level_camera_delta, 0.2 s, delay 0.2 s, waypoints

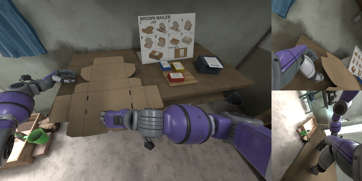R -88 419 219, -15 76 63, -98 -5 -17, 70, tips 14 4 124, 21 90 126, 4 89 125, -12 90 122. L -364 386 460, 90 31 31, 33 0 -94, 56, tips 15 -11 125, 21 -83 126, 4 -83 125, -12 -83 122. Base. Camera 1246, 0 74 67, 100 0 0

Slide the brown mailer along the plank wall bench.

R500514500500499500499t501500501i500499500m500500500r500500500 L502500501500500500501t500500500i500500500m500500500r500500500 B500500500
